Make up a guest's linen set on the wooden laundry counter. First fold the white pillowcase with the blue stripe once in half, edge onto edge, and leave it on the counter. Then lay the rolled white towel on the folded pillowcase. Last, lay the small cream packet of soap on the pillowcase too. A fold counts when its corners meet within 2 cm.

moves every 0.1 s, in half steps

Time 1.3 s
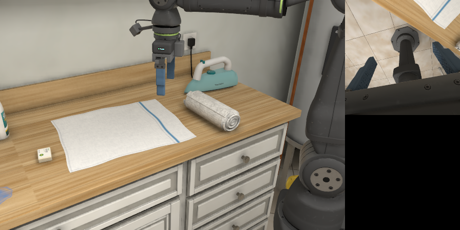C528 R498584453500600500520500598110

R500500500500500500494
R483504498500512500500
R458510495500530500485
R430522492500548500500
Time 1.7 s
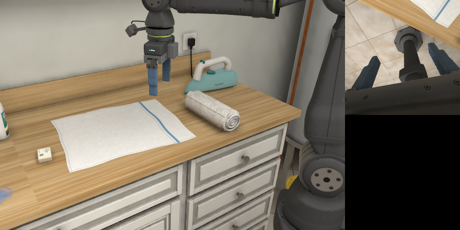C528 R492585452500600500533500594095

R414530491500560500491
R401540491500564500500
R397546489500564500491
R392558489500560500500
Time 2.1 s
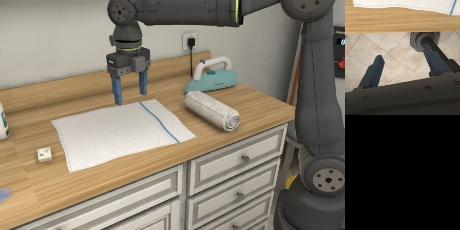C528 R471594450501600500572499569077

R396564491500552503492
R400568490500538503500
R403572490501524502494
R409580491500514500500
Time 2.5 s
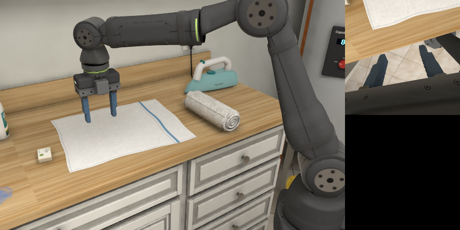C528 R450609448501600500587499550063

R414588491498506501496
R425590493
R435588492501498502497
R448580495
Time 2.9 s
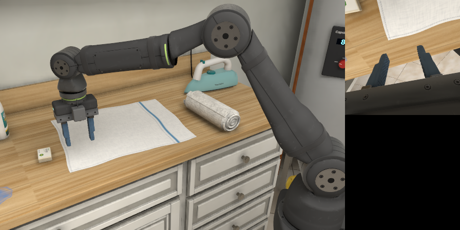C528 R437625446501600500588499548056

R456570496
R474542500
R489522499
hold
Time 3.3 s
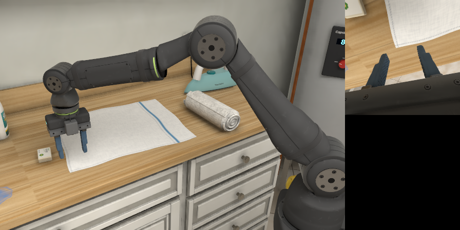C528 R431635446500600500587500549056

R500500500
hold
R500512500500502500500
R500528500500506497500
R497544500502506496500
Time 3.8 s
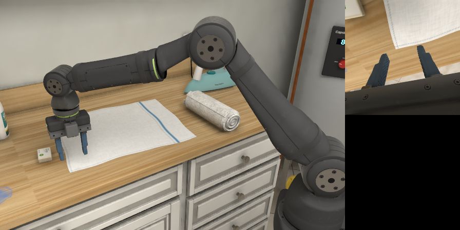C528 R431637446500600500588499548056

R497550500502504496500
R498550501
R500544500502502499485
R504532502
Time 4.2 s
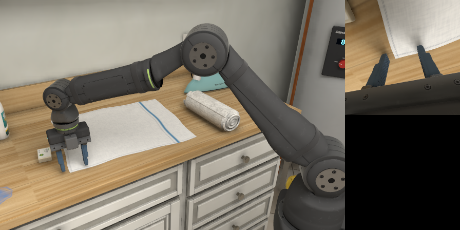C528 R430647446503600501589497545056

R511514504500500500471
R516508508
R519506511500500497464
R516506508
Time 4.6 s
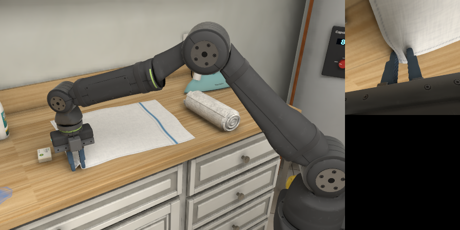C528 R433649447503600501589497545014

R516506508500500500493
R516506508500500500494
R516506508500500500495
R513506507
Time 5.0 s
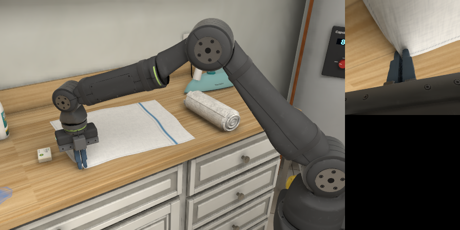C528 R436649448503600501589497545004

hold
hold
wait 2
R504482502498494501500
R508456504498486504500
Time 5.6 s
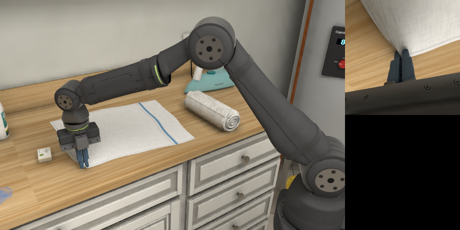C528 R436649449503600501589497545003

R511434507498480504500
R515430509498476501500
R524428517498468501500
R531426524498462501500
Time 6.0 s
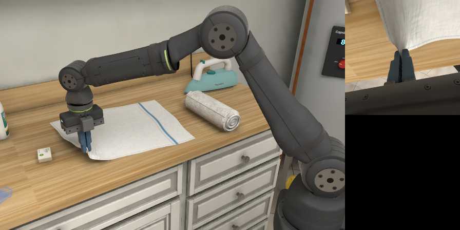C528 R440633451500600500579500562003

R544426534500456500500
R556428542502454499500
R571436554500456500500
R580448559499462498500
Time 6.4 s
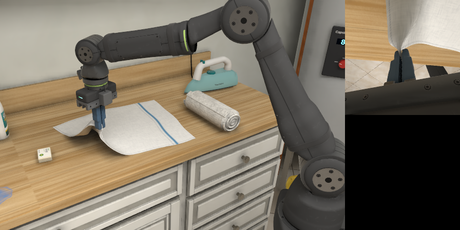C528 R451619460500600500555500583003

R590462569500476500500
R593478569
R601490570
R602502565500504497500
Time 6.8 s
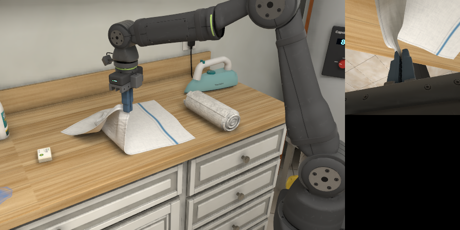C528 R471613475499600500546501589003

R603518559500516497500
R598536553502528499500
R590548543502532499500
R584556536500534500500
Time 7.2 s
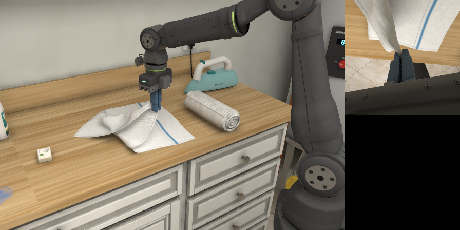C528 R492619486500600500560500580003

R573560524500534500500
R563564519500534500500
R551560513502532499500
R546558510502532499500
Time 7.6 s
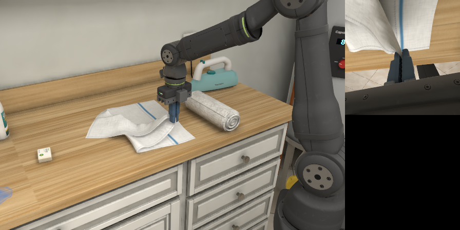C528 R505633490500600500578500563003

R535552506500530500500
R527546505500526500500
R516528500500516500500
hold
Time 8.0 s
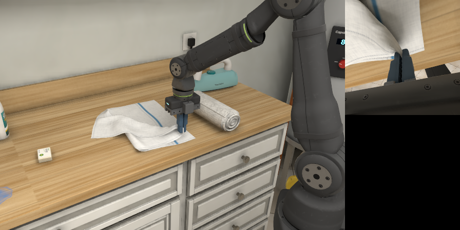C528 R511642491500600500588500548003

hold
hold
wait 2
R504508499
R510514497
